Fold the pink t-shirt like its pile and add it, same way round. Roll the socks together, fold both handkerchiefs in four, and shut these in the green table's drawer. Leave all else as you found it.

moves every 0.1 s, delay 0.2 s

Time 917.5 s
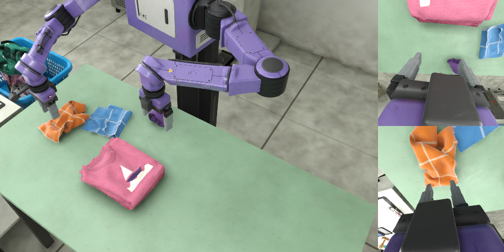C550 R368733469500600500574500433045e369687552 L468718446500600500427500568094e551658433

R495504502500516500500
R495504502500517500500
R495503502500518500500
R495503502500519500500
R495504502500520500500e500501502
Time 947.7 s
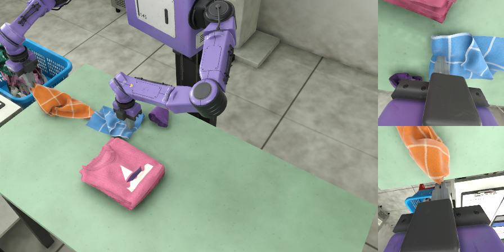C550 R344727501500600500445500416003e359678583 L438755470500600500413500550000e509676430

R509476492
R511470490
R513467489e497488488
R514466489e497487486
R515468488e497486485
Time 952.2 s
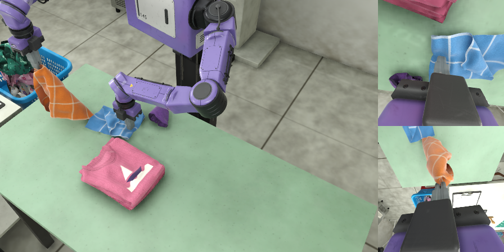C550 R366690484500600500452500412003e358660564 L438755470500600500413500550000e509676430

L501500500
L501496500
L501491500500501500500e500498500
L500487500e501496499
L499485500500501500500e500495499
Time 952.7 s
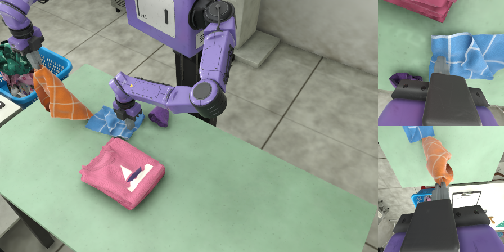C550 R366690484500600500452500412003e358660564 L438754470500600500413500550000e509675430

L499484500500501500500
L498483500500502500500
L498483500
L498483501500502500500
L499484501500502500500
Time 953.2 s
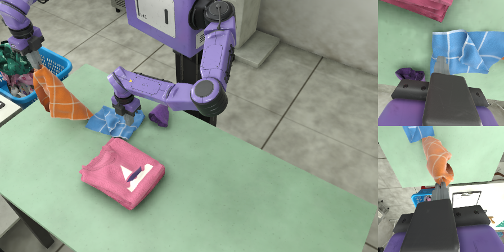C550 R366690484500600500452500412003e358660564 L438747470500600500415500552000e509672429

L498485501500502500500
L497486501500503499510e498495499
L495487500500505499507
L494488500500507500509
L492488500500510500500
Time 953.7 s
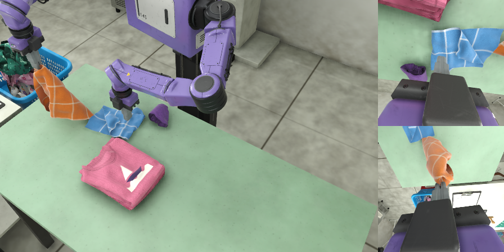C550 R366690484500600500452500412003e358660564 L437740470500600500417500555010e508669428

L489488500500513500507
L486488499500516500500
L485488499500518500503e489499502
L484489498500520500500e488501503
L483490499500522500504e486502504
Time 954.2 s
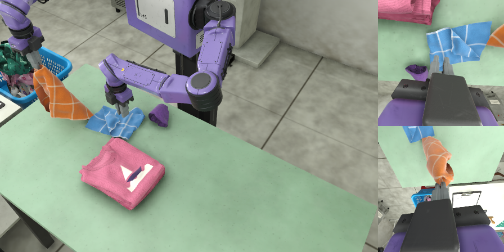C550 R366690484500600500452500412003e358660564 L432735470500600500428500570016e504666429

L482490498500523500500e486500504
L481491498500523500504e486500504
L481491497500523501500e488502504
L482493496500522501504e487503505
L483494496499521500500e489502504
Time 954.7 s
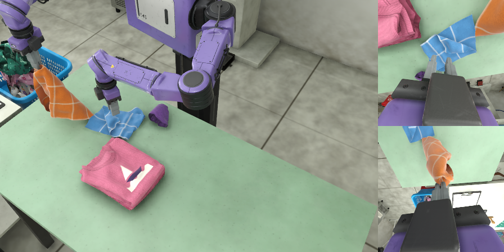C550 R366690484500600500452500412003e358660564 L424730469500600500457500590024e498667430

L484495495499519500500e487501505
L486497496500518500500e491504504
L488498495500515500500
L492500497500510500500
L496500498500504501503
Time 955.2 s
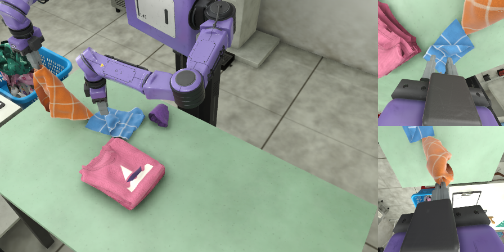C550 R366690484500600500452500412003e358660564 L417728467500600500487500599028e493668432

hold
hold
hold
hold
hold
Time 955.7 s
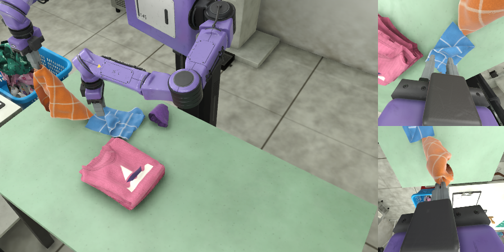C550 R366690484500600500452500412003e358660564 L415728467500600500492500600031e493669433

L496500498500505500500
L492501496500510500503
L489501494500514500500
L488502493500515500500
L487502492499516500500e492506505
L488502492499516500500e491508506
